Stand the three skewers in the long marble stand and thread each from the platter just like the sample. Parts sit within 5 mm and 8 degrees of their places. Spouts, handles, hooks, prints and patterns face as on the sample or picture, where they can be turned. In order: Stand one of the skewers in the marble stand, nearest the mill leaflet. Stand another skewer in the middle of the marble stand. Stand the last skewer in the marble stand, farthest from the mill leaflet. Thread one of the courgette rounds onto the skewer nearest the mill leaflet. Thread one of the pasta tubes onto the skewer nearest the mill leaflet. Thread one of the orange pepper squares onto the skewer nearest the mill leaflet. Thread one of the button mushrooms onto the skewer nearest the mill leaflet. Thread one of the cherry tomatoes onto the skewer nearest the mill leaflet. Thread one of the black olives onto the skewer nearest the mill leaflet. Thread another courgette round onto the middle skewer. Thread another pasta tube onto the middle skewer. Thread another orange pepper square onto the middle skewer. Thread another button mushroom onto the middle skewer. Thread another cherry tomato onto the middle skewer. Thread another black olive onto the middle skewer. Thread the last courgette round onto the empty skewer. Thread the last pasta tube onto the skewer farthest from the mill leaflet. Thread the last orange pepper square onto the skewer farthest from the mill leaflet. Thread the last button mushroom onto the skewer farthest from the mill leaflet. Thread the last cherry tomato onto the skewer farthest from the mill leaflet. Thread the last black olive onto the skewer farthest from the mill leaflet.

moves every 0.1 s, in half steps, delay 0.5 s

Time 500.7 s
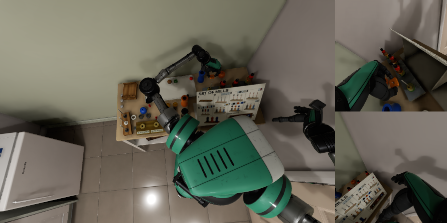C569 R608659302467584544589513543096t515488623i521606624m504606625r487607622l472604602e621631189 L552714392500600491400500496013t515474624i515435625m506457568r490459560l479460554e459682354

L500512500
L500510500
L498508500
L498508500
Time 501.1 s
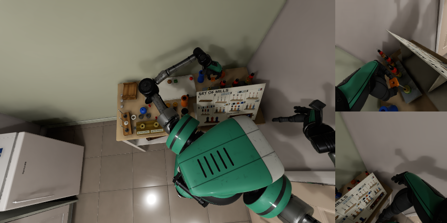C569 R608659302467584544589513543096t515488623i521606624m504606625r487607622l472604602e621631189 L553715387499600491400499497013t515474624i515435625m506457568r490459560l479460554e457682353

L500506500
hold
hold
hold
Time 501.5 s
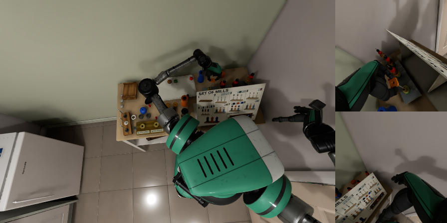C569 R608659302467584544589513543096t515488623i521606624m504606625r487607622l472604602e621631189 L553717386499600491400499497013t515474624i515435625m506457568r490459560l479460554e457683353

Lt500492499i501508499m500499499r500499499
Li501509498m500499498r500499498l500499498
Lt500492498m500500497r500499497
L500502500t500491498m500500497l500499498
L500504498r499499498l500500498
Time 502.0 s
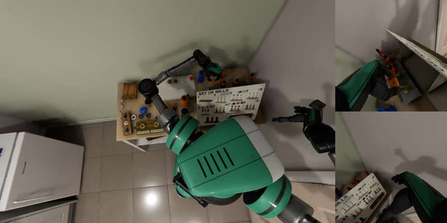C569 R608659302467584544589513543096t515488623i521606624m504606625r487607622l472604602e621631189 L553718386499600491400499497013t515474624i515435625m506457568r490459560l479460554e457683353

Lm500499498r499499498
hold
L500502500
hold
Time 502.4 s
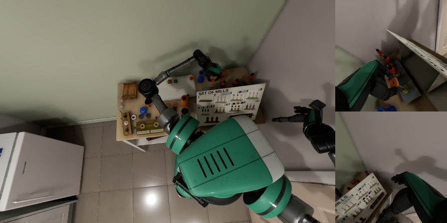C569 R608659302467584544589513543096t515488623i521606624m504606625r487607622l472604602e621631189 L553718386499600491400499497012t515473624i515436625m506456565r490458558l479458552e457683353

hold
L500502500
L500504500
L500506500
L500506500
L500506500
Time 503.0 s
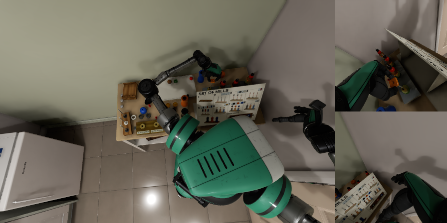C569 R608659302467584544589513543096t515488623i521606624m504606625r487607622l472604602e621631189 L553719386499600491400499497012t514473624i515436625m506455563r490457556l478459551e457683353

L500506500
L500506500
L500506500
hold
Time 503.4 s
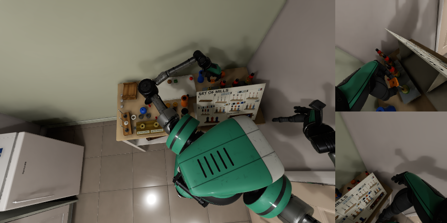C569 R608659302467584544589513543096t515488623i521606624m504606625r487607622l472604602e621631189 L553719386499600491400499497012t514473624i515436625m506455563r490457556l478459551e457683353

hold
Lt502491498
hold
L500502500
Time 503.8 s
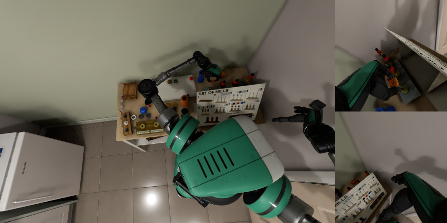C569 R608659302467584544589513543096t515488623i521606624m504606625r487607622l472604602e621631189 L553720386499600491400499497012t514473624i515436625m506455563r490457556l478459551e457683353

L500506500
L500510500
L500514500
L500518500
L500524500t500492498
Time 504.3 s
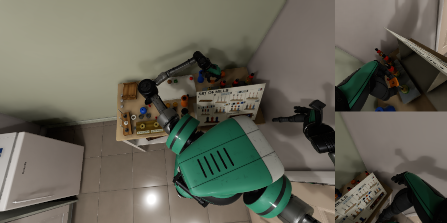C569 R608659302467584544589513543096t515488623i521606624m504606625r487607622l472604602e621631189 L553721386499600491400499497012t515473624i515436625m506455563r490457556l478459551e456683353

L500528500
L500528500
L500528500496500498500
L500530502492500498500
